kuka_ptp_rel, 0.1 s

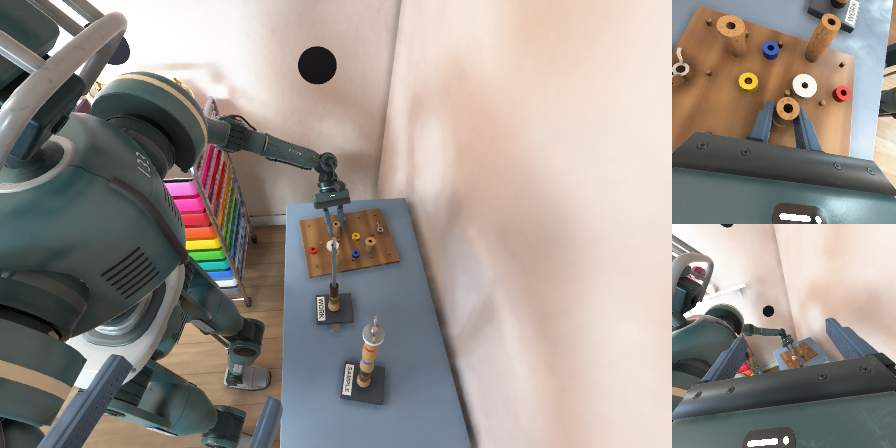R joints 35 47 23 120 -48 84 -17, 318 -230 1358, 13 99 -7, 99 -13 0, 110. L joints -3 50 -12 63 -74 67 -106, 356 414 749, 24 -65 -72, -94 -35 1, 29. Torso joints 476. Camera 427 -281 1626, -7 63 -77, 99 11 0

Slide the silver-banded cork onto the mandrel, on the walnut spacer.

L: GRIP(0.0)
